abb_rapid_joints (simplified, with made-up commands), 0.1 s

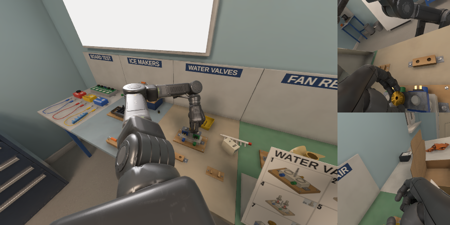R joints 79 12 -59 95 23 -84 120, 608 56 333, 49 66 -57, 80 -60 0, 19, tips 17 23 106, 17 71 108, 6 43 74, -10 40 66, -21 39 59. L joints -39 85 35 92 122 -94 -104, 285 478 106, 0 0 -100, 23 97 0, 26, tips 17 -25 125, 25 -65 125, 7 -67 125, -10 -43 56, -22 -42 51. Torso joints 297. Base. Head 72 38. Camera 38 85 580, 22 75 -62, 95 -30 -4
T_ROB_R: MoveAbsJ [78.7,11.6,-58.5,94.6,23.1,-84.2,120.5], v10, fine, tool0;
T_ROB_R: g_MoveTo 19.3;
T_ROB_R: Set_thumb [16.8,22.9,106.1];
T_ROB_R: Set_index [16.9,71.1,107.7];
T_ROB_R: Set_middle [6.2,43.4,74.3];
T_ROB_R: Set_ring [-9.5,40.4,65.8];
T_ROB_R: Set_little [-21.4,39.4,59.2];
T_ROB_L: MoveAbsJ [-38.5,84.6,35.5,92.2,121.6,-94.1,-104.4], v10, fine, tool0;
T_ROB_L: g_MoveTo 25.5;
T_ROB_L: Set_thumb [17.0,-25.4,124.7];
T_ROB_L: Set_index [24.6,-64.9,125.3];
T_ROB_L: Set_middle [6.5,-66.9,125.3];
T_ROB_L: Set_ring [-9.8,-42.6,56.0];
T_ROB_L: Set_little [-21.9,-41.6,50.8];
Set_torso [296.7];
Set_base [0.0,0.0,0.0];
Set_head [72.3,37.5];

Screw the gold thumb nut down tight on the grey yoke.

T_ROB_R: MoveAbsJ [78.9,11.6,-58.5,94.6,23.2,-84.3,120.5], v20, fine, tool0;
T_ROB_R: g_MoveTo 19.5;
T_ROB_R: Set_thumb [16.7,22.8,106.1];
T_ROB_R: Set_middle [6.2,43.5,74.4];
T_ROB_R: Set_ring [-9.5,40.6,65.8];
T_ROB_R: Set_little [-20.7,39.2,58.7];
T_ROB_L: MoveAbsJ [-40.0,71.8,46.7,99.1,113.5,-87.8,-78.4], v600, fine, tool0;
T_ROB_L: g_MoveTo 30.5;
T_ROB_L: Set_thumb [16.5,-24.2,124.2];
T_ROB_L: Set_index [24.7,-68.4,124.8];
T_ROB_L: Set_middle [6.5,-70.2,125.3];
T_ROB_L: Set_ring [-9.9,-42.2,56.2];
T_ROB_L: Set_little [-21.5,-41.3,51.0];
Set_torso [295.5];
Set_head [72.2,37.5];
